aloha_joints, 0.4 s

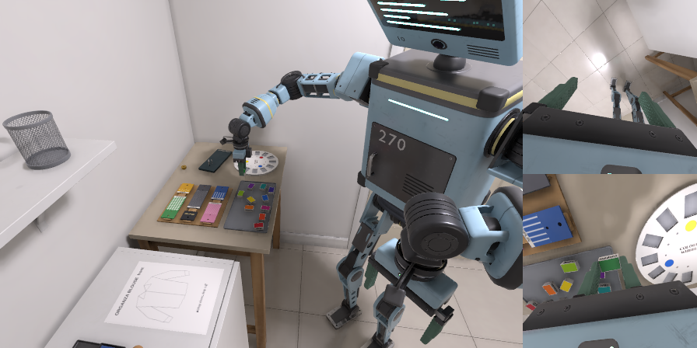R joints 37 80 -53 90 81 -68 50, 344 -563 71, 0 0 -100, -67 -74 0, 35. L joints 107 49 -98 97 -83 89 -132, 471 274 287, 0 0 -100, 0 -100 0, 110. Torso joints 518. Base. Camera 819 390 786, -42 -70 -57, -85 53 -3
[1.872, 0.847, -1.710, 1.691, -1.455, 1.550, -2.305, 1.00, 0.654, 1.398, -0.925, 1.567, 1.416, -1.184, 0.873, 0.32, 0.518, 0.000, 0.000, 0.000]

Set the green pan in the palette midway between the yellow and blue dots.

[1.872, 0.846, -1.711, 1.691, -1.455, 1.551, -2.305, 1.00, 0.552, 1.511, -0.949, 1.498, 1.553, -1.054, 0.980, 0.30, 0.518, 0.000, 0.000, 0.000]
